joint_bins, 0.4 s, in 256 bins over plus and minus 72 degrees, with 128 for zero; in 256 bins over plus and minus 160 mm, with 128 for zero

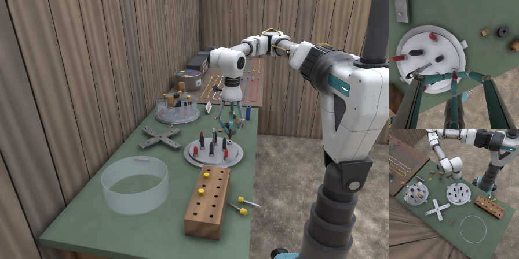R joints 119 85 -116 133 -90 88 31, 322 -307 79, 0 0 -100, -96 -28 0, 9, tips 0 -10 198, 11 6 199, -9 5 199. Torso joints 306. Base. Camera 489 738 625, -2 -89 -45, -100 3 -2

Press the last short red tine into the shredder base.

126 128 127 128 126 126 128 0 128 127 128 128 128 128 128 128 128 128 128 128 128
